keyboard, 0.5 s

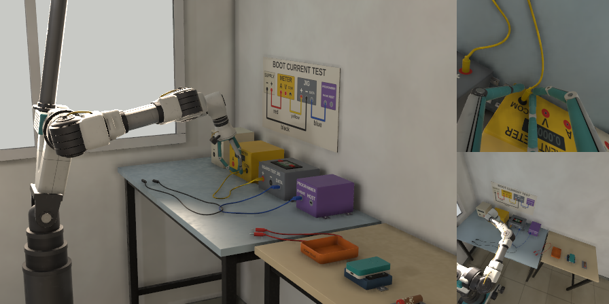R 35 645 2497, 30 94 14, -43 0 90, 14, tips 0 -26 199, 6 3 199, -6 3 200. Base. Camera 695, 0 22 97, 100 0 0

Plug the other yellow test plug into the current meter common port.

> a2 f1 s3 l1 x1
